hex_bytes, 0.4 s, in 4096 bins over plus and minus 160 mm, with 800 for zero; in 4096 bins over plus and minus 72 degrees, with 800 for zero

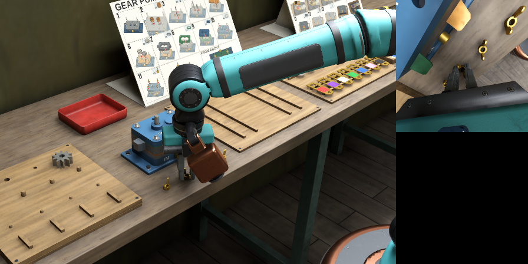R -3 781 1076, 0 100 0, 99 0 15, 14. Camera 795, 2 53 85, 100 -3 0

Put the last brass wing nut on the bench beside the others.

8037F4800800800800ABF
